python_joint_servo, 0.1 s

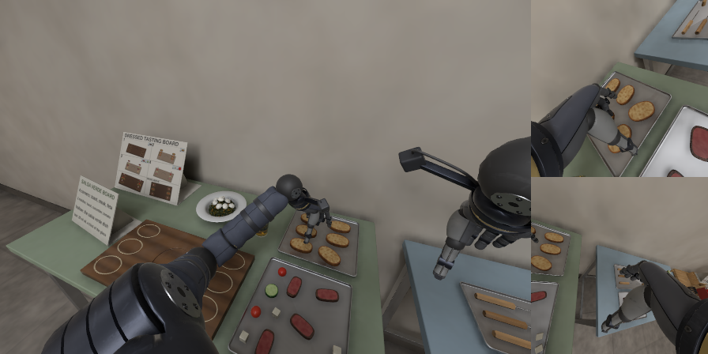R joints 106 10 -82 99 -110 97 -94, 505 58 328, 0 0 -100, 100 0 0, 96, tips 15 -12 123, 21 106 124, 4 106 125, -13 107 122, -28 104 102. L joints 23 40 -2 102 48 -83 15, 559 349 114, -2 -19 -98, -100 1 2, 72, tips 15 12 123, 15 -105 124, 6 -44 74, -10 -40 66, -21 -39 60. Torso joints 733. Base. Camera 107 71 619, 54 67 -51, 78 -63 0
right.servo_j([1.847, 0.177, -1.434, 1.720, -1.922, 1.689, -1.645])
right.gripper.move(0.096)
right.move_thumb(0.015, -0.012, 0.123)
right.move_index(0.021, 0.106, 0.124)
right.move_middle(0.004, 0.106, 0.125)
right.move_ring(-0.013, 0.107, 0.122)
right.move_little(-0.028, 0.104, 0.102)
left.servo_j([0.402, 0.707, -0.036, 1.782, 0.829, -1.457, 0.255])
left.gripper.move(0.072)
left.move_thumb(0.015, 0.012, 0.123)
left.move_index(0.015, -0.105, 0.124)
left.move_middle(0.006, -0.044, 0.074)
left.move_ring(-0.010, -0.040, 0.066)
left.move_little(-0.021, -0.039, 0.060)
torso.move(0.733)
base.move(0.000, 0.000, 0.000)

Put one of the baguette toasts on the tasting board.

right.servo_j([1.846, 0.177, -1.434, 1.720, -1.922, 1.688, -1.644])
left.servo_j([0.469, 0.680, -0.143, 1.746, 0.780, -1.417, 0.268])
left.move_index(0.015, -0.106, 0.124)
left.move_middle(0.006, -0.043, 0.075)
left.move_ring(-0.010, -0.041, 0.066)
